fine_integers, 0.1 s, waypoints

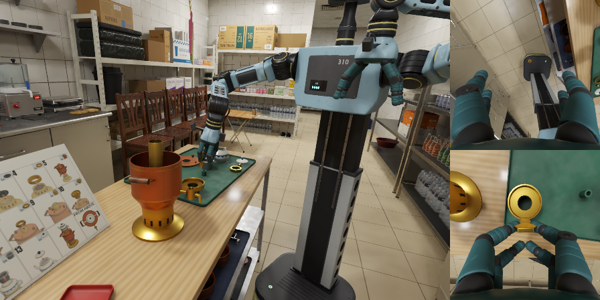R 442 -307 172, 8 -17 -98, -89 -46 0, 13, tips 19 -14 131, 19 15 131, -19 8 128, -19 -7 129. L 361 195 465, 0 0 -100, 0 -100 0, 112, tips 19 66 131, 19 -66 131, -19 -66 131, -19 66 131. Base. Camera 1055 381 510, -69 -66 -31, -70 71 5
44211,-30671,17221,25911,-15695,2458,1349,1872,-1426,13064,1857,1543,13092,-1857,791,12810,-1857,-747,12883,36147,19486,46459,-31406,-11,28,11170,1857,6611,13104,1857,-6606,13105,-1857,-6606,13105,-1857,6615,13101,0,0,0

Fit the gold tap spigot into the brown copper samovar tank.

52046,-21528,21221,26113,-15403,2572,67,1872,-1020,12971,1857,645,12794,-1857,803,12820,-1857,-685,12863,36182,19493,46439,-31423,-17,28,11170,1857,6611,13104,1857,-6606,13105,-1857,-6606,13105,-1857,6615,13101,-30,-17,1
